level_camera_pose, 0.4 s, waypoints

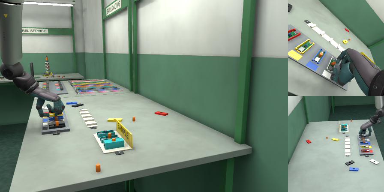R -376 265 936, 5 100 2, 92 -5 40, 8, tips 18 30 106, 18 63 108, 7 43 74, -10 40 66, -21 39 59. Base. Camera 302, 0 19 98, 100 1 0
R406566484505600502592495540008t500500500i500500500m500500500r500500500l500500500 B500500500

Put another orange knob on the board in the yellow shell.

R425564456505600502591495541015t499495500i500505500l501500499
